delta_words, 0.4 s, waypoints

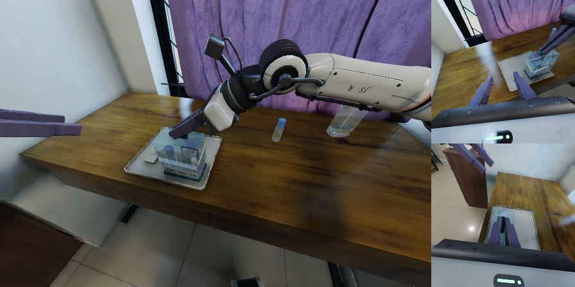R -97 220 292, -76 62 20, 25 0 97, 11. L -327 178 258, 39 57 72, 88 0 -48, 59. Base. Head -6 42. Camera 379, 0 67 74, 100 0 0

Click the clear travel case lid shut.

R down 9 close 11 B500500500
